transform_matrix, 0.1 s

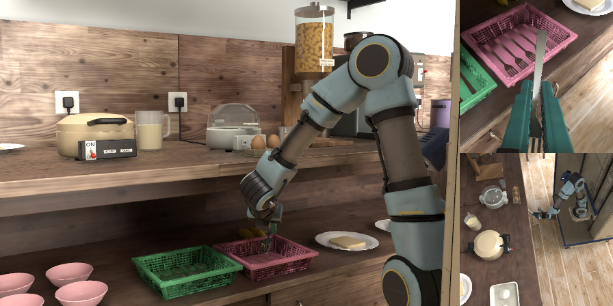R 147 -603 202, -56 -59 -58, -69 72 -6, 10. Camera 831 335 534, -51 -85 -11, -86 51 0
matrix: -0.457 -0.693 -0.557 0.147 -0.370 0.718 -0.590 -0.603 0.809 -0.064 -0.584 0.202; gripper: 0.010

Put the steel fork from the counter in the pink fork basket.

matrix: -0.392 -0.733 -0.555 0.121 -0.344 0.677 -0.651 -0.624 0.853 -0.065 -0.517 0.170; gripper: 0.000
